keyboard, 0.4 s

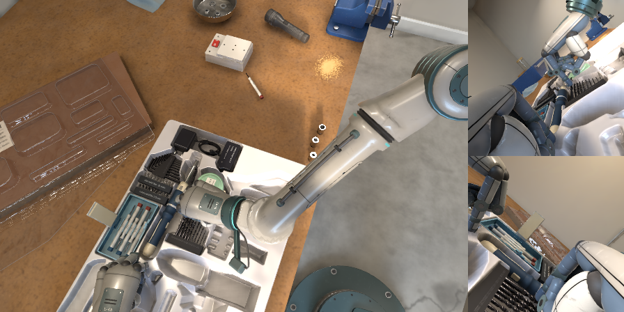R -115 656 185, -38 91 16, -85 -41 33, 0, tips 21 45 80, 18 47 118, 6 37 88, -8 32 78, -20 32 71. L -197 661 71, 4 89 45, -11 45 -88, 0, tips 22 -45 80, 18 -50 119, 6 -36 86, -9 -32 78, -20 -32 71. Camera 738, -2 90 44, 100 2 0

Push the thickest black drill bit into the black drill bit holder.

R> a1 f7
